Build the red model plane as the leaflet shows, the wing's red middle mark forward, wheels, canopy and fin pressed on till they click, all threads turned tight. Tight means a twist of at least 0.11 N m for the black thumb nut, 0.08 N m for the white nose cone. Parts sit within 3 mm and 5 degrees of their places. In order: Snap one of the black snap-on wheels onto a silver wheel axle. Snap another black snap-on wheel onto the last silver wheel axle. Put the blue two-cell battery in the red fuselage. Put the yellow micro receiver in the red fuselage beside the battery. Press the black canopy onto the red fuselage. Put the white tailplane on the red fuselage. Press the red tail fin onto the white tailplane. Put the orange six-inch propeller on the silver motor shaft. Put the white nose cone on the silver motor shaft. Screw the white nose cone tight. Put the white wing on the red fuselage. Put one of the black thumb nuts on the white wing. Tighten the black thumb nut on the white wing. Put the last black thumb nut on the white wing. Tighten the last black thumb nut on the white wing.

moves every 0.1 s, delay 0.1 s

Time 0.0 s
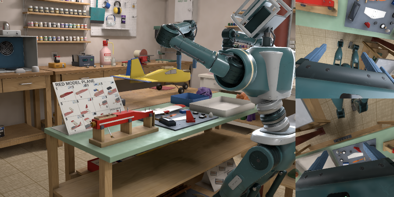C511 R612548690499600500425500434110e677506727 L554541662500600500575501566110e523498595

hold
L498503505501497499500
L494509514502491497490
L497520526504484494500
L506531536505477492484
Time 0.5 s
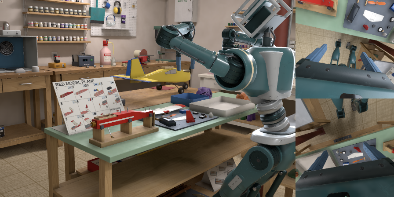C511 R612548690499600500425500434110e677506727 L553542665502600501571498570106e522499596

L514536541505472490500
L520536541505471488489
L523537541505471486500e503516523
L523536539504471486488
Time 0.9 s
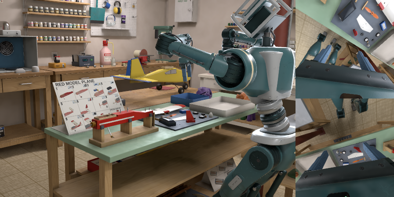C511 R612548690499600500425500434110e677506727 L560559684516598513532483593080e522506606

L524536538503471485500
L525536539502471484488
L524536539500472483500
L524539539499473482493
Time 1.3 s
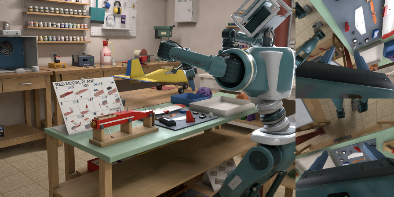C511 R612548690499600500425500434110e677506727 L569573699528593524491478597060e524515616

L524541539499474481500
L523541539498475481500
L523542539497478483500
L522542539498482486500
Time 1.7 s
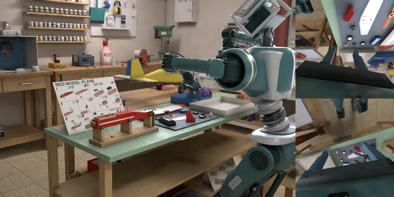C511 R612548690499600500425500434110e677506727 L580593718542583536446492584053e530529627

L522541538499488490500
L521540536
L518534529
L514526520
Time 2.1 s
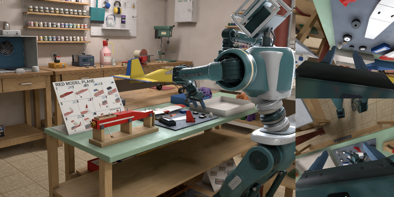C511 R612548690499600500425500434110e677506727 L589610733547579540434501576053e544546640

L508515511
hold
hold
L500501501
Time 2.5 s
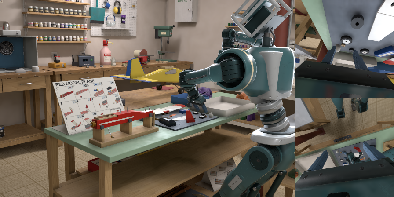C511 R612548690499600500425500434110e677506727 L592616738547579541434500575053e553552644

L501508501
L503515501
L502517500
L500515500
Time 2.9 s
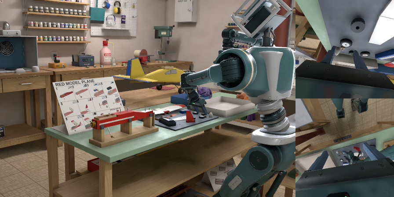C511 R612548690499600500425500434110e677506727 L593620738546579541434500576053e555554645

L500512500
L500509500
L500506500
hold
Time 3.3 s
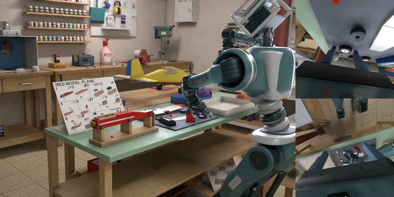C511 R612548690499600500425500434110e677506727 L593625738546579541434500575053e558557645

hold
L500500500499500500460
L500500500499500500460
L500500500500500500460
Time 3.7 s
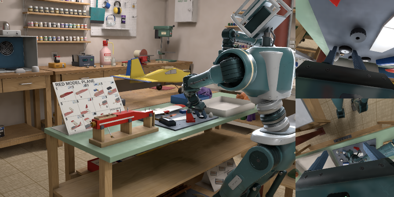C511 R612548690499600500425500434110e677506727 L593625738546579540434500575043e558557645

L500500500500500500461
hold
hold
L498489498503503502500
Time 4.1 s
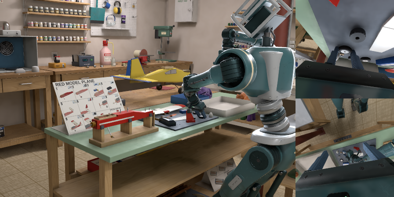C511 R612548690499600500425500434110e677506727 L593625738546579540434500575038e558557645

R499500501500501500500 L495478494507507505500
R497500506502508500500 L491474487512514509500
R494501514504515500496 L490475482516520513500e463477482
R492507520505523501500 L490476480518523516500
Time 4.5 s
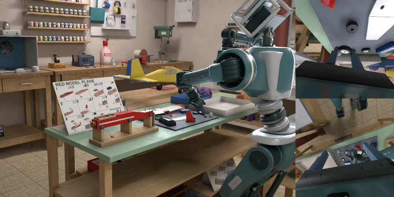C511 R611548692499600502420501441110e677505727 L590616734545578544448483583038e549552641

R490513524506529502491 L490478480518523517500
R491517525507530503500 L490480480518523517500
R491519524507531503485e498499500 L490480480518523517500
R492519523507531504500 L491481481517522518500
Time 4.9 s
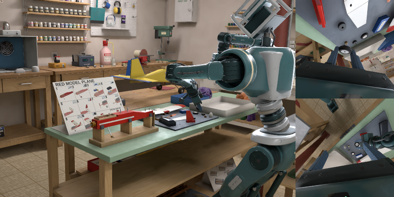C511 R607554703499599512402501480108e677506727 L586607725541576551487449585038e535543633

R492518523507531505485 L491482481517522519500
R493518522507530506500 L491483481517522519500
R493518521507530507495 L490483481516521519500
R493519521508530508500 L490483481516521521500
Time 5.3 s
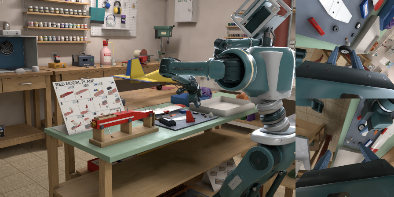C511 R603562713499598522404493527085e675507728 L582599716538572558531431566038e527535623

R493518520507530508495 L491484481516520521500
R493518520507530509500e494504501 L490484480515520521500
R493518520507529510494e494504501 L490484479515520522500
R493517520507529511500e495506502 L490485479515520523500
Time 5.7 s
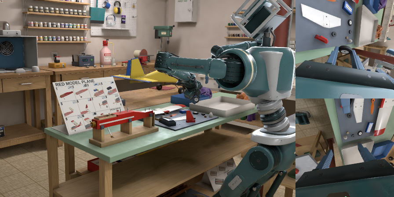C511 R601569721499595531424479561079e672509728 L578592708535569563565434537038e521528613

R494518520507529512495 L490486478514519523500
R494518519507529512500 L490486478514519523500
R493519519507529513495 L489488477514519524500
R493518519507528514500 L487491475513518525500
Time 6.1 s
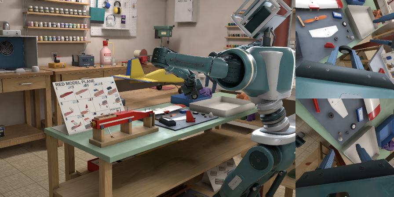C511 R597578731499591543467460585064e669513729 L573585697530565570592461496038e517522602

R494518519508527515494 L487496475512517524500
R494519519508527515500 L491505481510514520500
R493519520507527516497 L494511489507510514500
R493519520507526517500 L496509496503505507500
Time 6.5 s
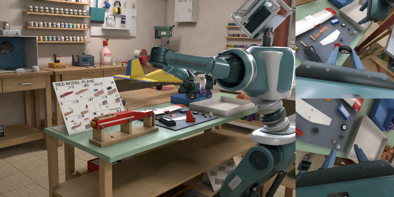C511 R594587739499585553515448584054e666519730 L568585688526562574595496469038e515521590

R494519519507526518500e492513500 L499503499
R494519519507525519500e492516500
R493519519507524519500e492520500
R494520519507524519500e493520500
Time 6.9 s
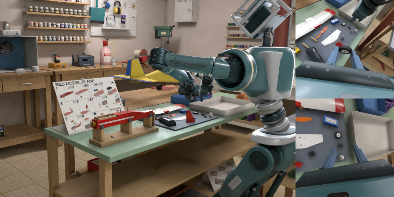C511 R591594747498580560554450568054e662526730 L568586687526561574594500467038e514523589

R494521520507524520500e493521499 Le500501500
R494521520507523521500e493522498 Le500498500
R494522521507523522500e492523497
R494523521508522522500
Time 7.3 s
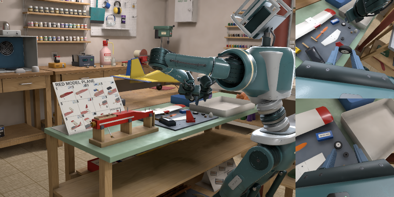C511 R588605757499572569590470533054e659536730 L568586687526561575594500467038e514522589

R495524519507520522500
R497522515505516518500
R498517511504511512500
R498510505503505506500
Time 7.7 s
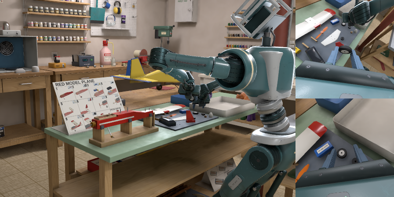C511 R586614765499565576600496504054e656546728 L568586687526561574594500467038e514522589

R500503501501501502500
hold
hold
R493505501
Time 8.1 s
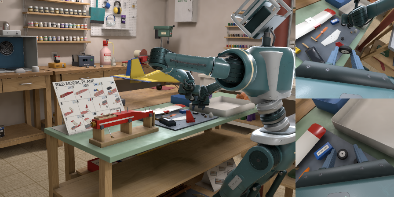C511 R586616765499564577600500502054e655549727 L568586687526561574594500467038e514522589

R488510502
R490512500
R496511500
R499511500
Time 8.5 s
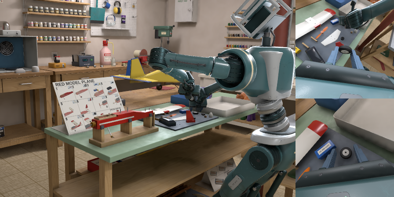C511 R582619766499564577600500502054e651551725 L568586687526561574594500467038e514522589

R500509500
R500505500
hold
hold
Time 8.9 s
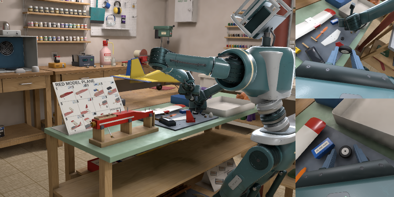C511 R582623766499564577600500502054e650553724 L568586687526561574594500467038e514522589

R500500500500500500460
R500500500500500500460
R500500500500500500460
R500500500500500500460
R500500500500500500490
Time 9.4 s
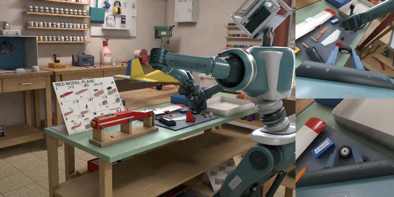C511 R582623766499564577600500502039e650553724 L568586687526561574594500467038e514522589

R500500500500500500490
R500500500500500500490
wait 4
R501491496497500501500
R504482493492500503500
R514478492484501506500
R523478492476502508500
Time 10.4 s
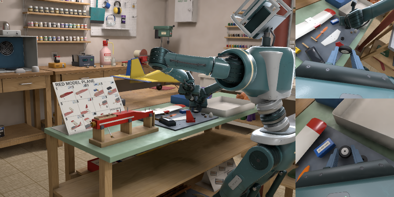C511 R583620764498567574600501502038e654550726 L568586687526561574594500467038e514522589

R527477494472503509500
R528478495471503508500
R528480496471504507500
R528479496470504506500
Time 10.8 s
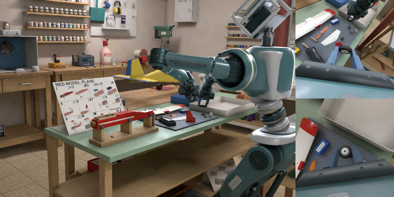C511 R594610761490590542599513495038e673543731 L568586687526561574594500467038e514522589

R530479496470504505500
R530480495472504504500
R526484495477503503500
R519491495484502502500
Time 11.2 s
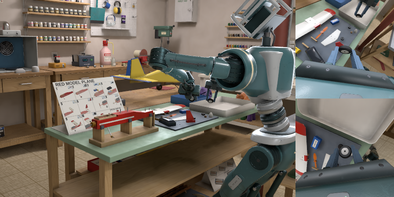C511 R607601759484599501597516483038e686540731 L568586687526561574594500467038e514522589

R511496497491501501500
hold
hold
hold
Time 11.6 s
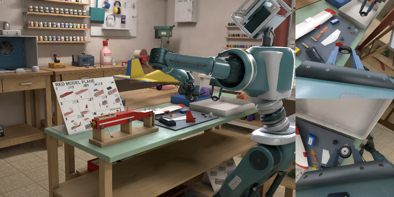C511 R612598758481597486596516479038e690540731 L568586687526561574594500467038e514522589

B501500502
B503501508
B506503516
B509506526
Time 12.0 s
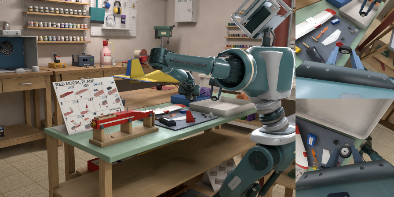C511 R610598758482597486597515480038e688540731 L567586687525561575595500468038e514522588

B512507534
B514508542
B517510549
B519512556
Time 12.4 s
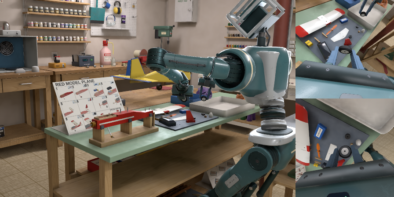C511 R590598756483597484598515489038e670540737 L554586681518561577597500477038e511522577

B522513562
B523514567
B525515573
B525516575
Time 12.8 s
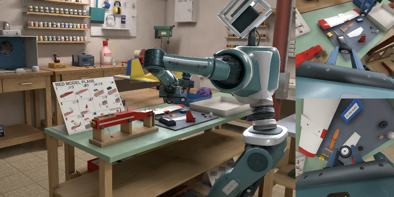C511 R553598747486597482598515508038e634540743 L531586666503561579600500496038e508522556

B526517577
B527517579
B528517580
B527517581
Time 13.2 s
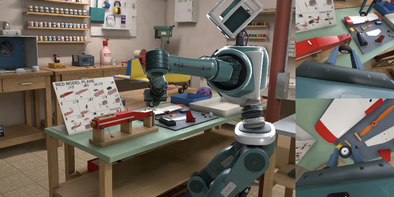C511 R514598728491597479595515528038e589540741 L510586645487561578599500517038e511522530

B527517579
B526516576
B525515573
B524515570
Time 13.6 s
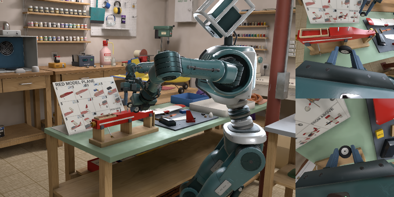C511 R471598692497597477584515553038e545540727 L489586611466561571590500543038e520522504

B522514565
B520513560
B518511553
B516509546
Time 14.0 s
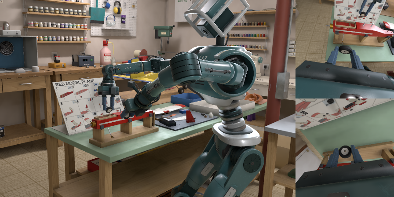C511 R448598663501597477573515567038e511540708 L481586586454561564581500559038e532522484

B513507539
B510506530
B508504522
B505502513
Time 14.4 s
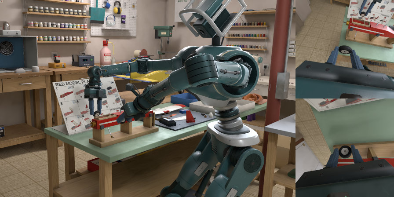C511 R434598637504597478562515577038e494540694 L478586565445561557572500570038e542522474

hold
hold
hold
hold
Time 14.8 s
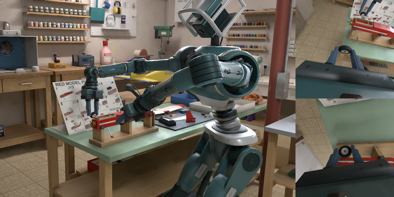C511 R432598633504597478560515578038e490540691 L478586562444561556570500571038e543522472

R500501500499500499500 L499501501
R501505499496501492500 L498502510
R503511498492502484500 L495506521
R504516498489503478500 L491513533
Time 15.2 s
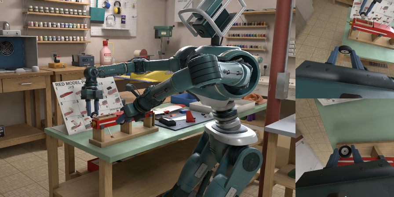C511 R432598633506597476561515578038e490541690 L477586563444561555570500571038e542523473

R504518498488504474500 L488518541
R505517497489503476500 L487522545
R504514497492502482500 L486525546
R503508499496501490500 L487527545
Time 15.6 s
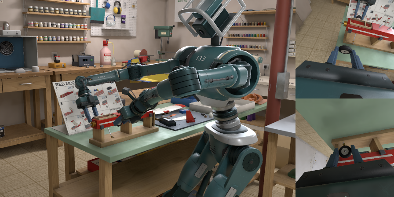C511 R435606631540582459568503573038e484548676 L472594581444562555570500571038e528534484

L488527541
R500500500 L491524532
L494518520
L496510508
